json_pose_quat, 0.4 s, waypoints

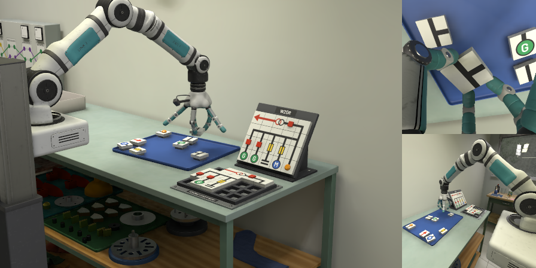R 688 -67 967, 0 2 -100, 89 45 1, 49, tips 0 -34 146, 119 -38 123, 18 26 145, -19 26 146, -113 -37 129. Base. Camera -882 -1652 1574, 68 68 -27, 70 -71 -1
{"arm": {"position": [0.688, -0.067, 0.967], "rotation": [0.004, -0.524, -0.851, -0.010], "gripper": 0.049, "thumb": [0.000, -0.034, 0.146], "index": [0.119, -0.038, 0.123], "middle": [0.018, 0.026, 0.145], "ring": [-0.019, 0.026, 0.146], "little": [-0.113, -0.037, 0.129]}, "base": [0.000, 0.000, 0.000]}

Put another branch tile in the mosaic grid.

{"arm": {"position": [0.627, -0.203, 0.967], "rotation": [0.006, -0.325, -0.946, -0.018], "gripper": 0.035, "thumb": [0.000, -0.026, 0.143], "index": [0.118, -0.039, 0.123], "middle": [0.016, 0.021, 0.144], "ring": [-0.016, 0.020, 0.144], "little": [-0.117, -0.038, 0.124]}}
